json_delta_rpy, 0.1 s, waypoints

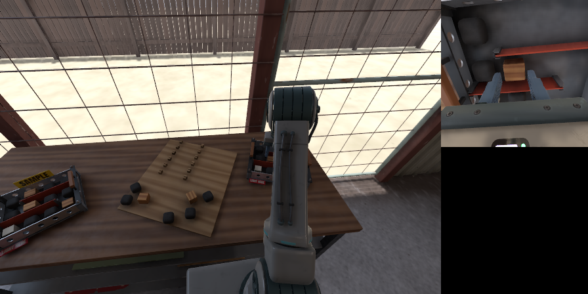R 596 -199 934, 0 0 -100, -34 -94 0, 43. Base. Camera 6 139 1564, 73 -10 -68, -13 -99 0

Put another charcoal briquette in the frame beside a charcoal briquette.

{"arm": {"position": {"x": -8.6, "y": 11.2, "z": 30.0}, "rotation": {"roll": -0.5, "pitch": 0.1, "yaw": 0.0}}, "base": {"forward": 0.1, "left": 0.0, "turn_left": 0.0}}
